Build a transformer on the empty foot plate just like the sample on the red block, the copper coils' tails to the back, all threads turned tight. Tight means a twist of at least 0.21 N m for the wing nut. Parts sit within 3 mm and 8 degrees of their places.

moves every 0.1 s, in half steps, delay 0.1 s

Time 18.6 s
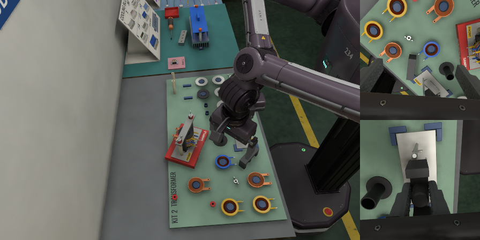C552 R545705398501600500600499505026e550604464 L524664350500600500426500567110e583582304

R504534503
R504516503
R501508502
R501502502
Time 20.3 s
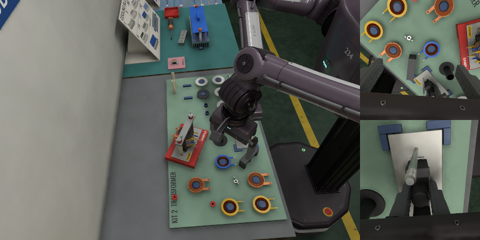C552 R545715398500600500600500505026e548610463 L524664350500600500426500567110e583582304

R503500501500498500512
hold
hold
hold
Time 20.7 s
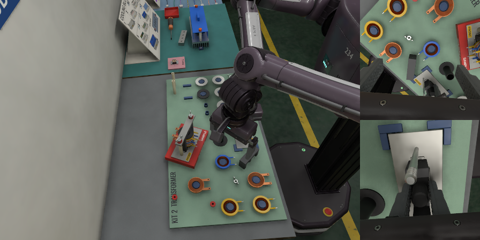C552 R545715398500600500600500506029e548610463 L524664350500600500426500567110e583582304

hold
hold
R501488502
R501472502
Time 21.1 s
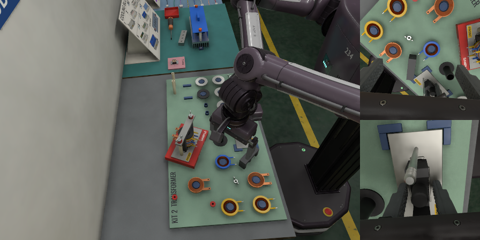C552 R545714398500600500600500506038e548609463 L524664350500600500426500567110e583582304

R501450502500500500489 L503502507500504500460
R502424504 L502512519500508500460
R494410510 L500524533500516500460
R479408525 L501538548498526501500
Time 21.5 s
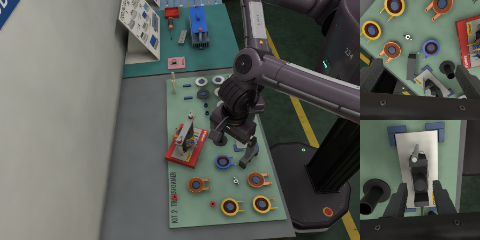C552 R545699399500600500600500506026e551602467 L524667353501600500430500572102e580583306

R463422544e525458544 L499548560498534501460
R447444560e527464547 L498552567501536502460
R436464570e529464542 L498554567501536502469
R431476574e525472535 L499554564500536500500
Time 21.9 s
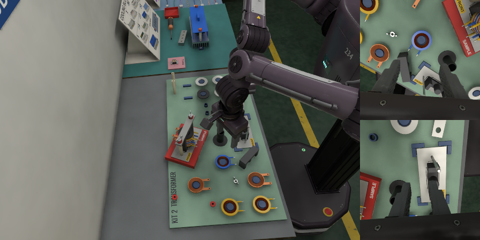C552 R533686411500600500600500506027e557593477 L523679367500600500452500588045e572586314

R431484574e517488532 L499552564500536500500
R431492574e511500528 L501552564503536501500
R430498577e506504522 L500552562503536501500
R430502577501502502500e501510515 L499552560500534500500
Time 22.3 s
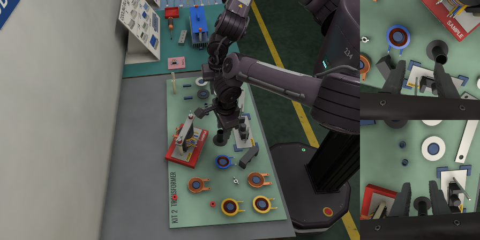C552 R517684427501600500600499506027e560591484 L523691381500600500478500598043e564590325

R431506574e494518511 L500542551500528500500
R431510574 L501530535501520502500
R431510574 L500516520501512502500
R432512572 L503506505
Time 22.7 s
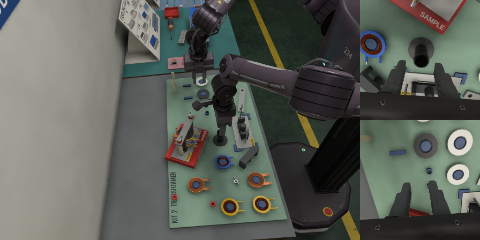C552 R501686444500600500600500505027e559595486 L522699390500600500494500600043e560594334

R432514572
R432514572
R434516571
R435516568 L502498499
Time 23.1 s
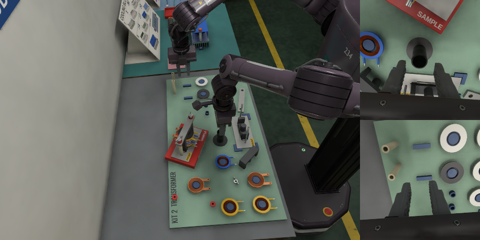C552 R485690460500600500600500505027e555600482 L522699390500600500495500600043e560594334

R447514556e469550457
R463510539e474550464
R482506522e481536469
R494500507e490516478
